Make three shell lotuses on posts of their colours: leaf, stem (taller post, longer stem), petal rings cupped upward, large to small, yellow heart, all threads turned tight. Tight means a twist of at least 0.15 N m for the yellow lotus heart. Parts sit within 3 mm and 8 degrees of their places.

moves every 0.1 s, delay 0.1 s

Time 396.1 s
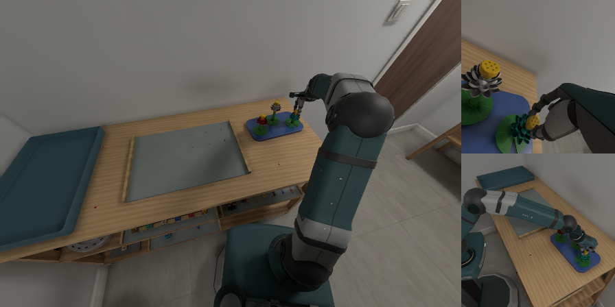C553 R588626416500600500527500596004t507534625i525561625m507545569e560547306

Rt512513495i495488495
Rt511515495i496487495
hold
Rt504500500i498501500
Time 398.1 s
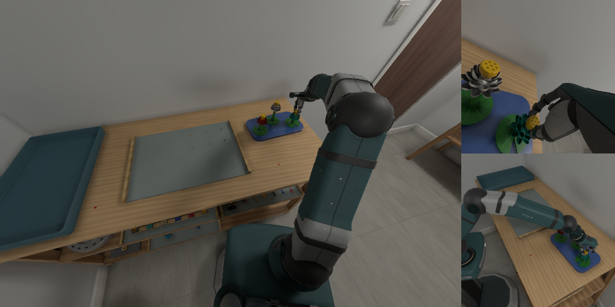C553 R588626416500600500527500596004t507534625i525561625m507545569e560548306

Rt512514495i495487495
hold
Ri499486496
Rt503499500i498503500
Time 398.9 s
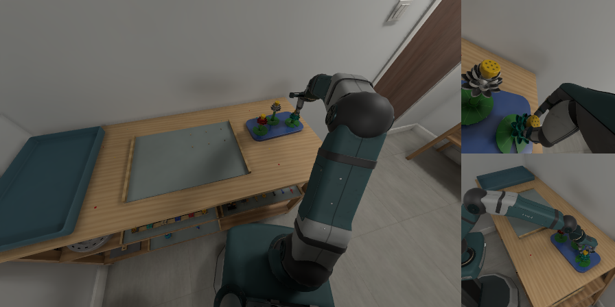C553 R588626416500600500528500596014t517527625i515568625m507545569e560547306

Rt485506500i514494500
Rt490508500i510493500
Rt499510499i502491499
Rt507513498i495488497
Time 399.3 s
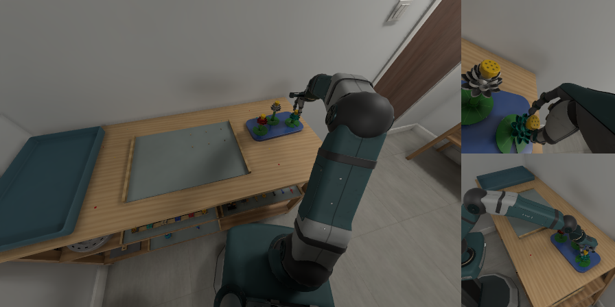C553 R588626416500600500528500596006t501533625i530562625m507545569e560548306

Rt511514498i493486496
R500500500t512508499i494490497
hold
Rt512509498i494490496
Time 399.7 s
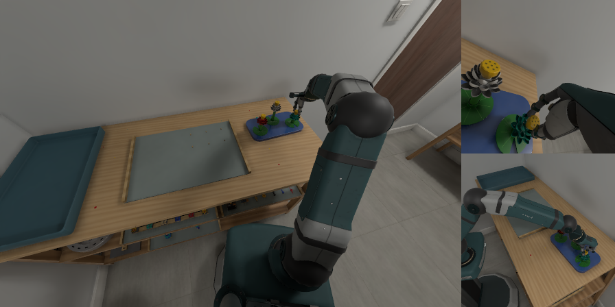C553 R588626416500600500528500596001t504536625i527559626m507545569e560547306

Rt512510497i494490495
Rt512511496i494489495
Rt512512495i494488495
Rt512514495
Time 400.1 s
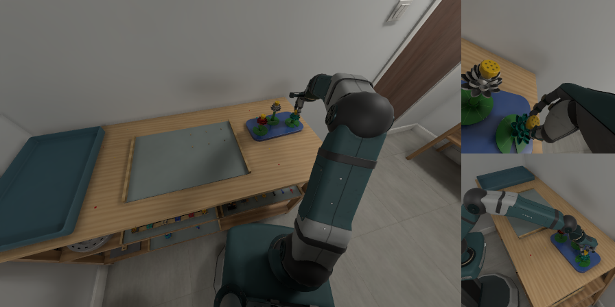C553 R588627416500600500527500596005t508533625i523562625m507545569e560548306

Ri497487495
Rt509516495i499486496
Rt504500500i498501500
Rt503496500i499504500
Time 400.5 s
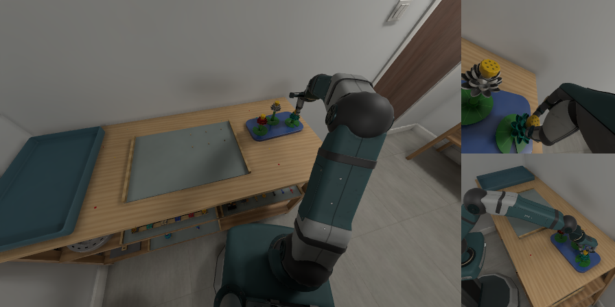C553 R588627416500600500528500596008t515531625i516564625m507545569e560548306

Ri499505500
Rt496497500i503503500
Rt489500500i509500500
Rt485505500i514495500
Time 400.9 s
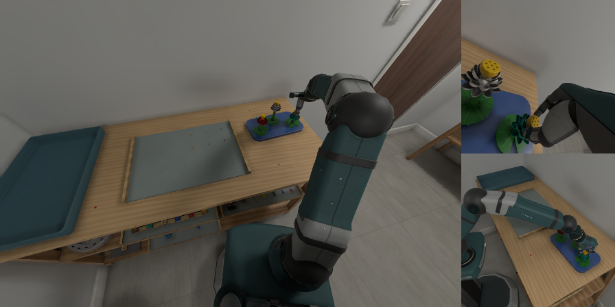C553 R588627416500600500528500596014t517527625i516568626m507545569e560548306

Rt487507499i513493499
Rt495509499i506492499
Rt504511499i497489498
Rt510514498i493486496
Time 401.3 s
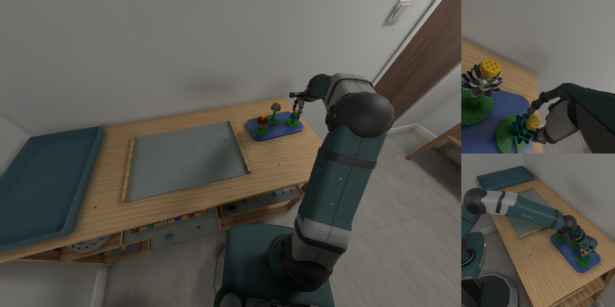C553 R588627416500600500528500596003t502535624i531560625m507545569e560548306

Rt512509499i493490497
hold
Rt512509498
Rt511510497i494490496
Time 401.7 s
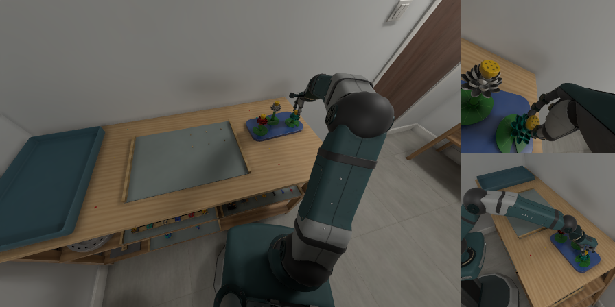C553 R588626416500600500528500596002t505535625i527560625m507545569e560547306

Rt512511496i494489495
Rt512512496i494489495
Rt512513495i495488495
Rt511515495i496487495
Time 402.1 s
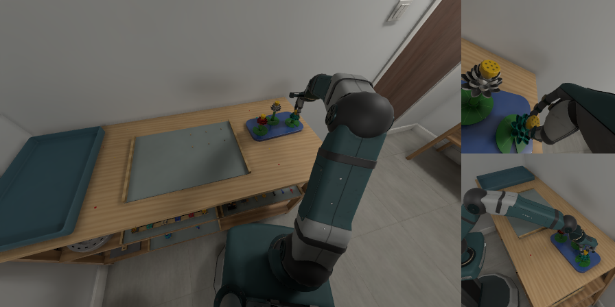C553 R588627416500600500527500596006t510532625i522562625m507545569e560548306

hold
Rt503500500i497501500
Rt502498500i498503500
Rt502496499i499505500
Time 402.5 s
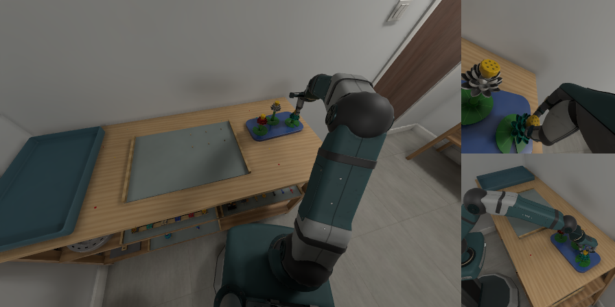C553 R588627416500600500527500596010t516530625i515565625m507545569e560548306

Rt499497500i501503500
Rt492499500i507501500
Rt486503500i513497500
Rt485507500i514494500
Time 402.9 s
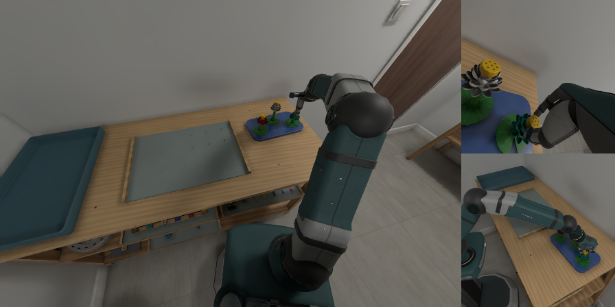C553 R588627416500600500528500596014t512527625i520568625m507545569e560548306

Rt491508500i508493500
Rt500510499i500490498
Rt509513498i495487497
Rt511513498i493486496
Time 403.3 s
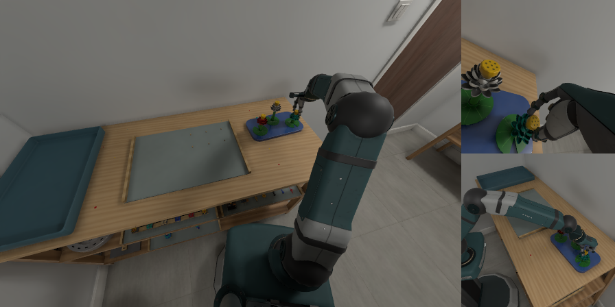C553 R588627416500600500528500596001t502536625i529559625m507545569e560548306

Rt512508499i494490497
hold
Rt512509498i494490496
Rt512510497i494490495
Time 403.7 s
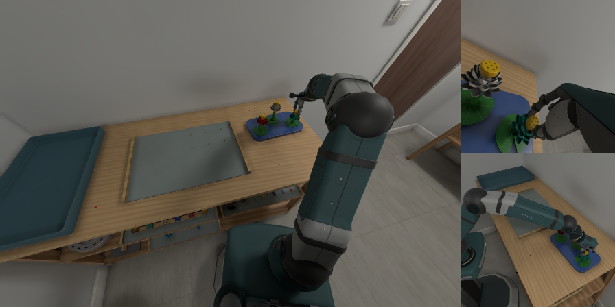C553 R588626416500600500528500596002t505535625i527559626m507545569e560547306

Rt513511496i494489495
Ri494488495
Rt512514495i495487495
hold
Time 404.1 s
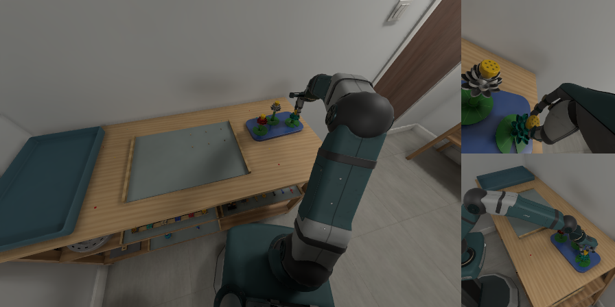C553 R588627416500600500527500596007t511531625i519563625m507545569e560548306

Ri499486496
Rt503499499i498502500
Rt503496500i499505500
Rt501496500
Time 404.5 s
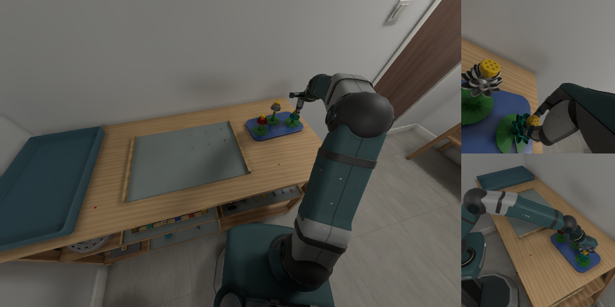C553 R588627416500600500527500596009t516530625i515564625m507545569e560548306

Rt495498500i505503500
Rt488501500i511499500
Rt485505500i514495500
Rt489508500i511493500
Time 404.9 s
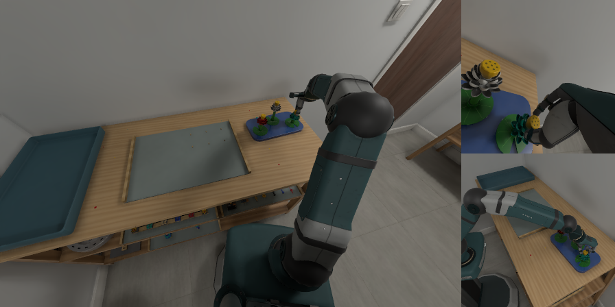C553 R588627416500600500528500596014t509528625i523567625m507545569e560548306

Rt497509499i504492499
Rt505512499i496488498
Rt510514498i493486496
Rt512509499i494490497
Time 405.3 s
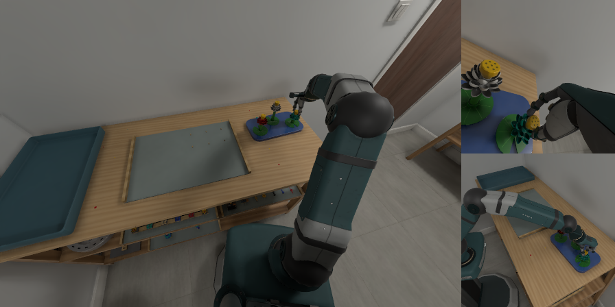C553 R588627416500600500528500596001t503536625i530559625m507545569e560548306

R500501500i494490496
Rt512509498
Rt512510497i494490495
Rt512511496i493489495
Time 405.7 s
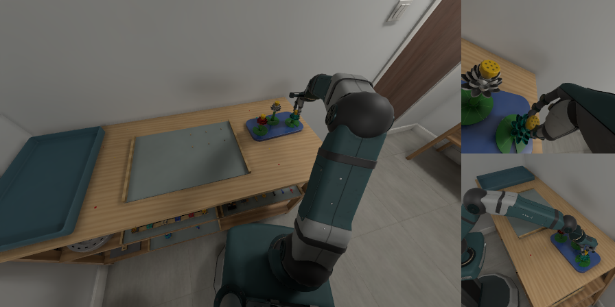C553 R588626416500600500528500596003t506535625i526560626m507545569e560547306

Rt513512496
Rt512513495i495488495
Rt511515495i497487495
Ri498486496
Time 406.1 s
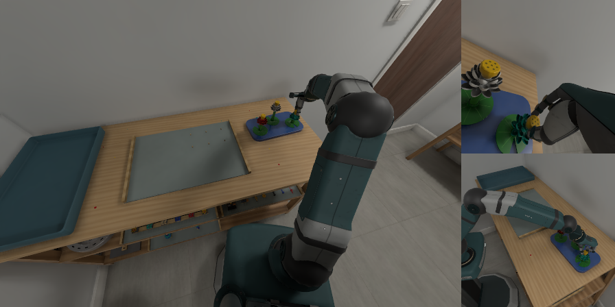C553 R588627416500600500527500596008t513531625i519563625m507545569e560548306

Rt504500500i497501500
Rt503497500i498504500
Rt502496500i499504500
Rt497497500i502503500
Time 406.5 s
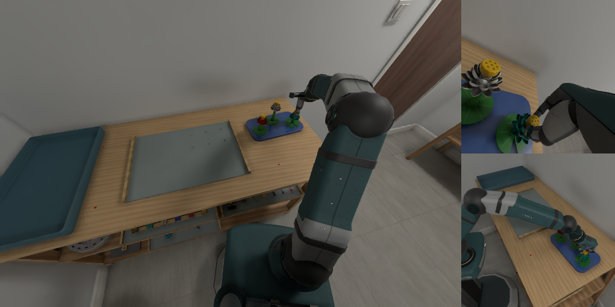C553 R588627416500600500527500596012t517529625i515566625m507545569e560548306

Rt490499500i508500500
Rt485504500i513496500
Rt486507500i514494500
Rt493508499i507493499
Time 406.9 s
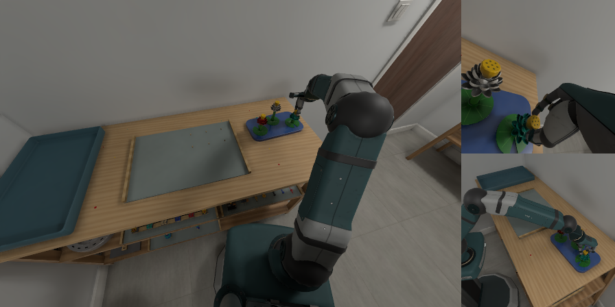C553 R588627416500600500528500596012t506529625i526566626m507545569e560548306

Rt503511499i499490498
Rt510514498i494486497
Rt511513498i493487496
Rt512508499i494490497
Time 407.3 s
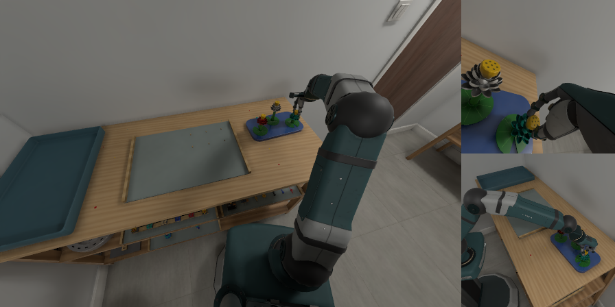C553 R588627416500600500528500596000t503536625i529558625m507545569e560548306

Rt512508498
Rt512509498i494490496
Rt512511496i494490495
Rt513512496i494489495
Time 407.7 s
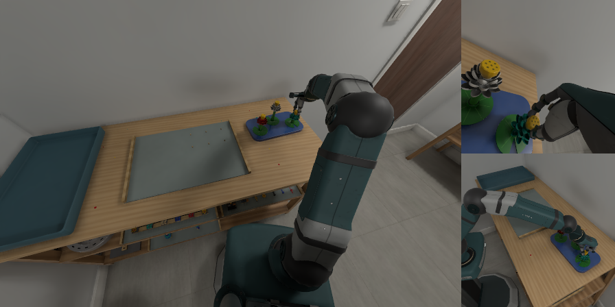C553 R587627416500600500528500596004t506534625i525560626m507545569e560548306

Rt512513495i494488495
Rt511514495i495487495
Rt510515495
hold
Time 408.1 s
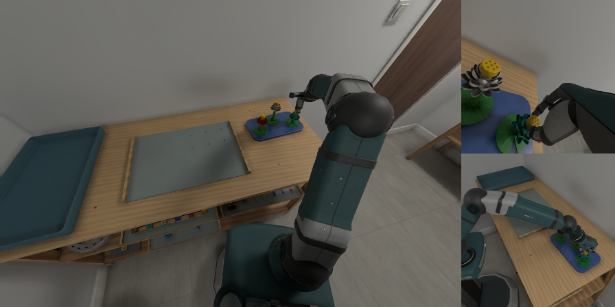C553 R588627416500600500527500596008t513531625i518563625m507545569e560548306

Rt503498500i498503500
Rt502496500i498505500
Rt500496500i500505500
Rt493498500i506502500
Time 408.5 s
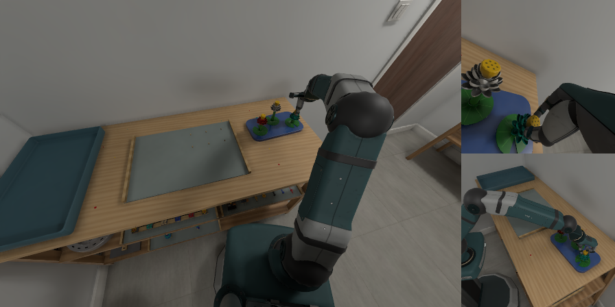C553 R588627416500600500527500596012t517529625i515566625m507545569e560548306

Rt487502500i512498500
Rt485506500i514494500
Rt490508500i510493500
Rt499510499i502491499
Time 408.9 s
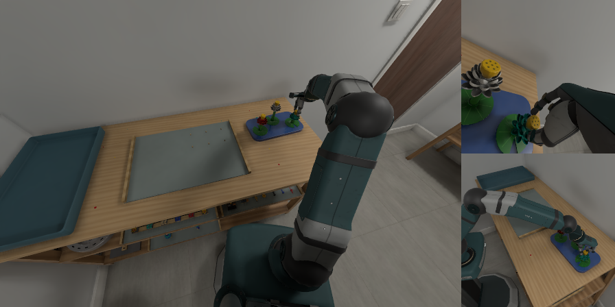C553 R588627416500600500528500596011t505529625i526566625m507545569e560548306

Rt507513498i495488497
Rt511514498i493486496
Rt512508499i494490497
Rt512508499
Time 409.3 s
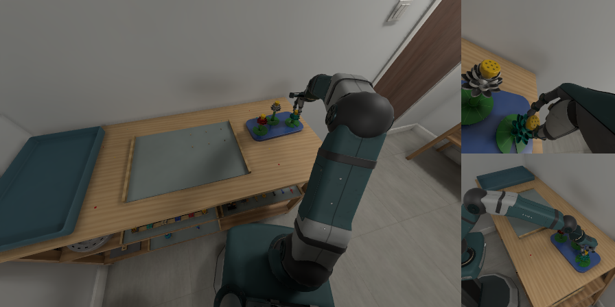C553 R588627416500600500528500596000t503537625i528559625m507545569e560547306

Rt513509498i494490496
Rt513510497i494490495
Rt513511496i494489495
Rt513512495i494488495
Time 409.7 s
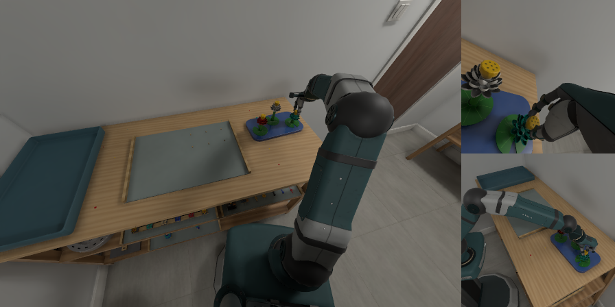C553 R587627416500600500528499596005t507533625i524561625m507545569e560547306

Rt512514495i494487495
Rt511515495
hold
Rt504500500i498501500
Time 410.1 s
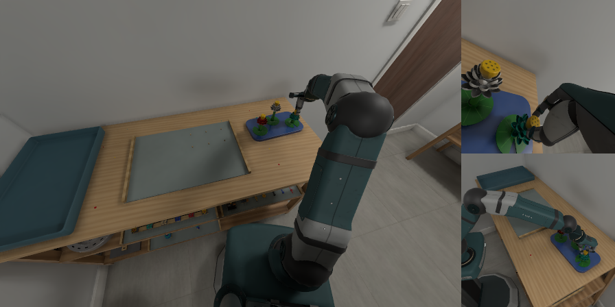C553 R587627416500600500527499596008t513531625i517563625m507545569e560547306

Rt503497500i499504500
Rt502496500i499505500
Rt497497500i504503500
Rt490500500i510500500
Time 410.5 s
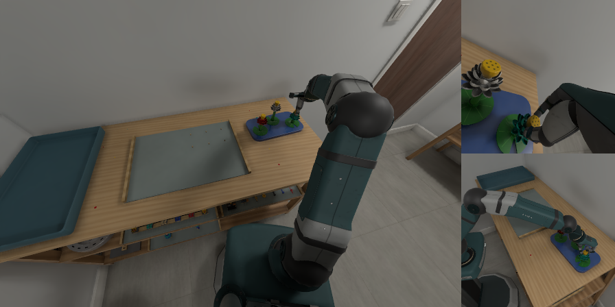C553 R587627416500600500527500596014t517528625i515568625m507545569e560548306

Rt485505500i514495500
Rt486507500i512493500
Rt495509499i505492499
Rt504512499i497489498
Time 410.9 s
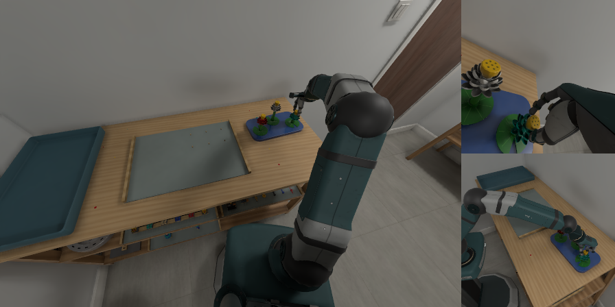C553 R588627416500600500528500596009t502530625i529564625m507545569e560548306

Rt511514497i493486496
Rt513509499i494489497
Ri495490497
Ri495490497
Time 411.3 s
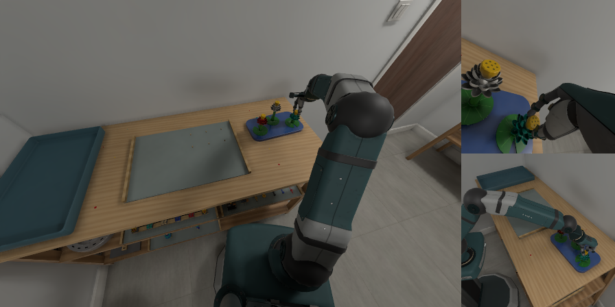C553 R588627416500600500528500596001t504536625i528559625m507545569e560548306

Rt511509498i494490496
R500501500t511510497
Rt511511496i494489495
Rt511512496i495489495
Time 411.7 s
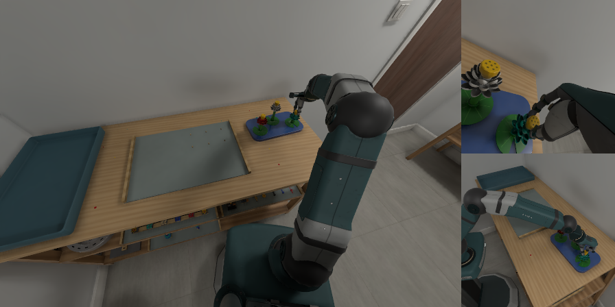C553 R588627416500600500528500596004t507534625i525560626m507545569e560548306

Rt511513496
hold
Rt502500500i499501500
Rt500497500i500503500
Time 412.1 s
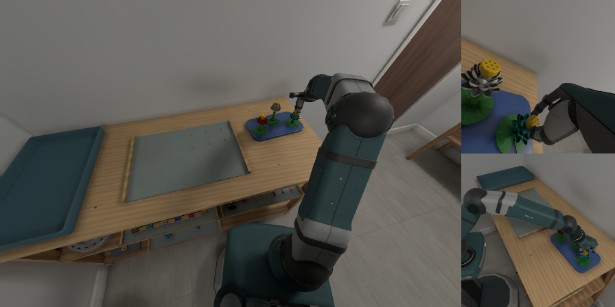C553 R588627416500600500528500596007t511532625i521563625m507545569e560548306

Rt499496500i501505500
Rt498497500i502503500
Rt494500500i505500500
Rt492504500i508496500
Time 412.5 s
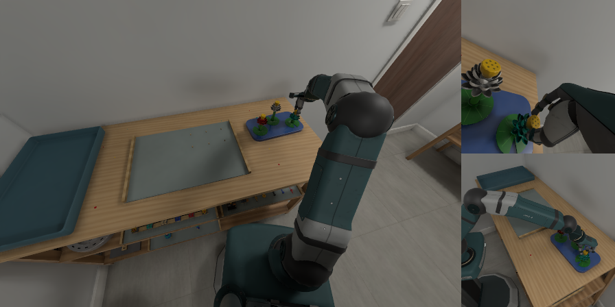C553 R588627416500600500528500596013t509528625i523567626m507545569e560548306

Rt491506500i508495500
Rt496507499i504494499
Rt503509499i498492498
Rt509513498i493488497
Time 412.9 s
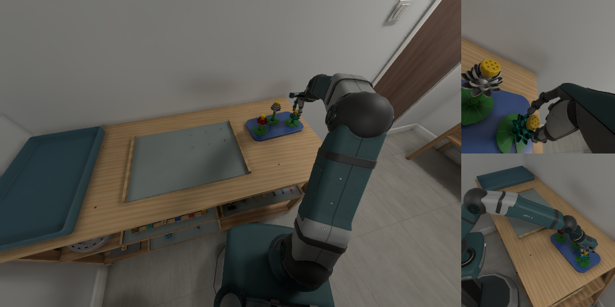C553 R588627416500600500528500596004t501534625i531561625m507545569e560548306

Rt511513498i493487496
Rt512508499i495490497
hold
hold
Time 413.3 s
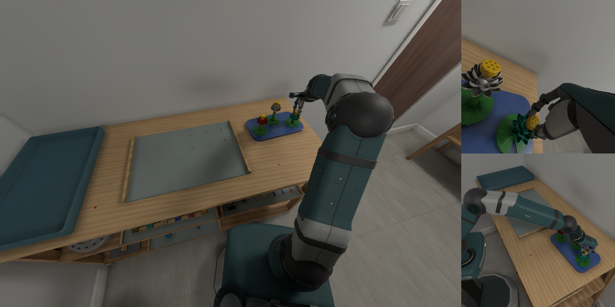C553 R588627416500600500528500596001t504536625i528559625m507545569e560548306

hold
hold
hold
hold
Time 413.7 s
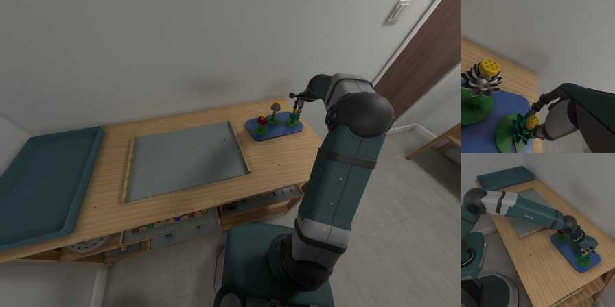C553 R588627416500600500527500596002t505535625i527559625m507545569e560548306

hold
Ri495490496
Rt506510498i496490497
Rt500503499i500498499
Rt496498500i504503500
Rt498497500i503504500
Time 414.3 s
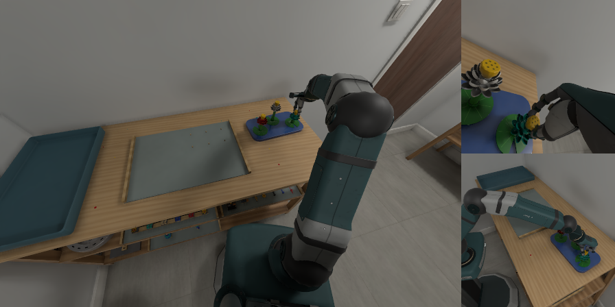C553 R588627416500600500527500596002t504535625i527560625m507545569e560548306

Rt503494500i498506500
Rt509493500i492506500
Rt512494500i488505500
Rt499500500i501500500
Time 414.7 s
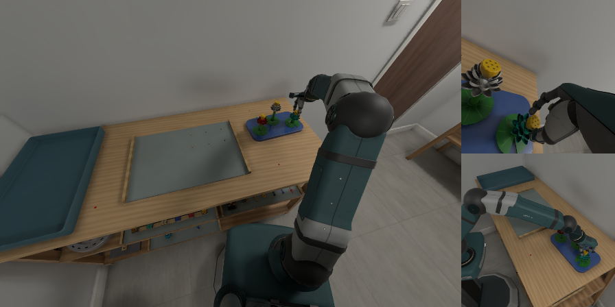C553 R588627416500600500528500596011t506530625i526566625m507545569e560548306

Rt500500499i499500500m500499502
Rt504498499i495500500m499499505
hold
Rt504506500i495498500
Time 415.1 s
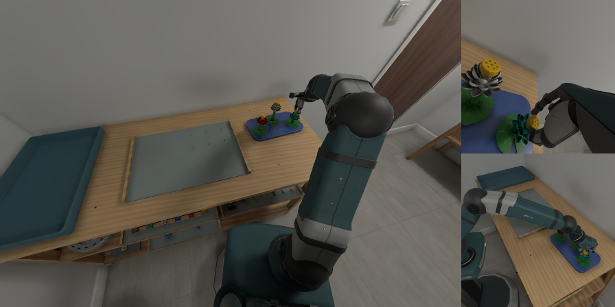C553 R588627416500600500528500596013t511528624i520568626m507544571e560548306

Rt501505500i498496500m500500501
Ri499495500
Rt500499500i500494500
Rt500503499i500497499
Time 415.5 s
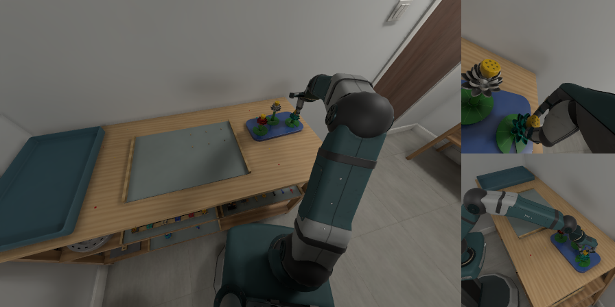C553 R588627416500600500528500596010t515530625i515566626m506544574e560548306

Rt501509498i501493498m500500499
Rt502514496i502489496m500500497
Rt501514496i502487496
Rt501514496m500500497
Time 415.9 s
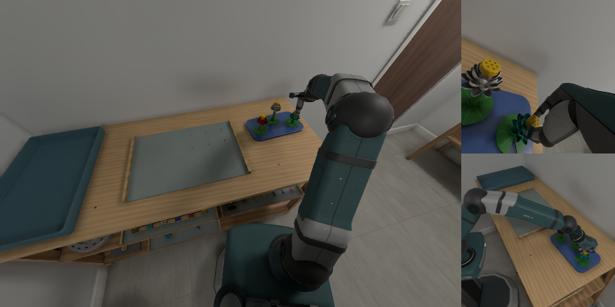C553 R588627416500600500528500596008t515531624i516564625m506544573e560548306

Rm500500497
Rm500500497
Rm500500497
hold
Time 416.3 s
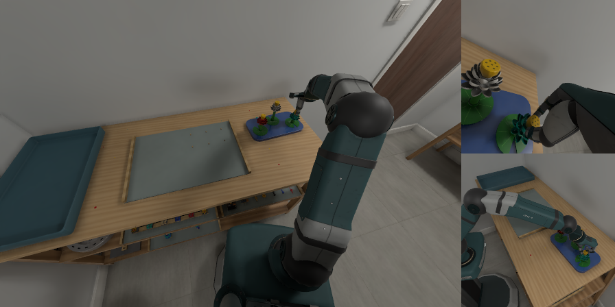C553 R588627416500600500528500596008t515531624i516564625m506544568e560548306

Rm500500497
hold
Rm500500497
hold
hold
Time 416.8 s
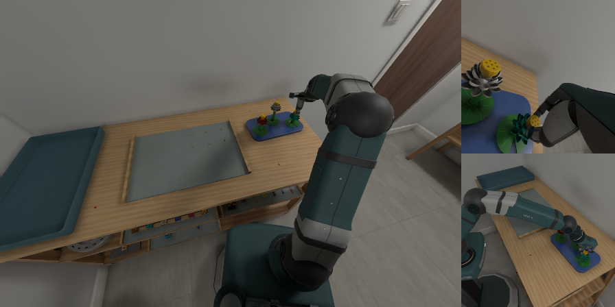C553 R588627416500600500528500596008t515531624i516564625m506544564e560548306

Rm500501499
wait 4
Rt501509497i501491497m500500501
Rt500497500i500503500m500500502
Rt499495500i501505500m500500503
Rt494497500i505503500
Rt489501500i511499500m500500502
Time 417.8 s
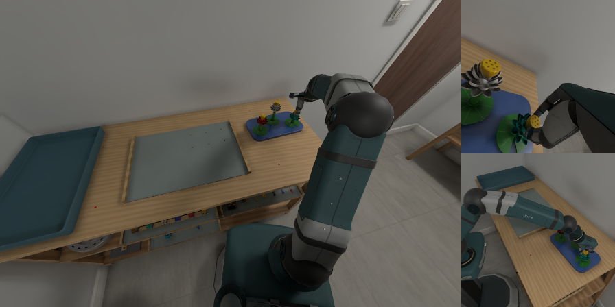C553 R588627416500600500528500596014t514527624i516567625m506545565e560548306

Rt486506500i513494500m500500502
Rt490508500i510493500
Rt498509500i503492499m500500502
Rt506512499i496489498
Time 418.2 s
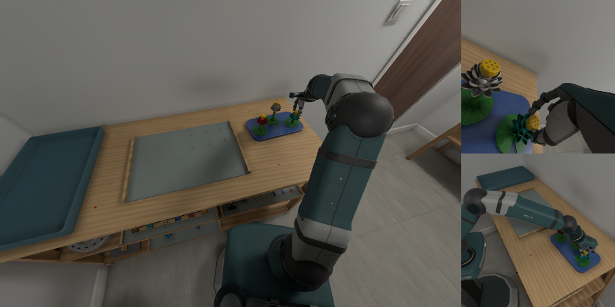C553 R588627416500600500528500596005t500533624i530562625m506545568e560548306

Rt511513498i493486496
Rt512508499i494490497
Ri494491497m500500501
Rt510505499i494491496
